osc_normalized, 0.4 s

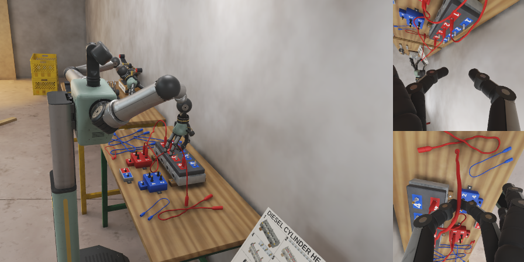R 440 -229 293, -1 -1 -100, -96 -27 1, 0, tips 0 -8 145, 23 78 145, 0 3 146, -23 78 145. L 431 425 378, 42 -73 -54, 87 50 0, 34, tips 0 27 145, 23 -103 129, 0 -25 147, -23 -103 129. Base. Camera -190 -1624 1026, 42 82 -38, 90 -42 9

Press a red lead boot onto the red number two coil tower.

[-0.024, 0.101, -0.306, 0.000, 0.000, 0.000, 1.00, 0.000, 0.116, -0.126, 0.000, -0.017, 0.005, 0.000, -0.130, -0.226, 0.000, -0.016, 0.005, 0.003, -0.002, 0.000, 0.000, 0.000, 0.000, 0.46, 0.000, 0.000, 0.000, 0.000, 0.000, 0.000, 0.000, 0.000, 0.000, 0.000, 0.000, 0.000, 0.000, 0.000, 0.000]
